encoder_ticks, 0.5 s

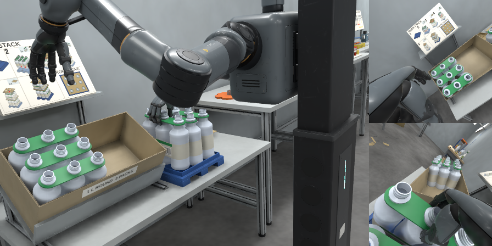R joints 47 33 -44 84 78 -69 -46, 612 -46 268, 8 -3 -100, 5 100 -2, 41, tips 17 15 123, 26 74 124, 6 70 124, -15 77 121. L joints -40 74 69 120 93 -84 7, 380 529 562, 0 0 -100, -100 0 0, 96, tips 17 13 122, 29 -106 123, 6 -107 125, -18 -107 121. Torso joints 658. Base. Camera -445 957 669, 65 -70 -28, -75 -66 -9
2588,2428,1553,3007,2932,1264,1522,41,17,15,123,26,74,124,6,70,124,-15,77,121,1588,2887,2833,3415,3101,1094,2132,96,17,13,122,29,-106,123,6,-107,125,-18,-107,121,658,0,0,2048

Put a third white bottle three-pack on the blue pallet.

2597,2403,1547,2945,2950,1259,1493,26,18,27,122,25,65,124,6,68,123,-15,76,121,1588,2888,2831,3413,3101,1095,2132,96,17,13,122,29,-106,123,6,-107,125,-18,-107,121,658,0,0,2048
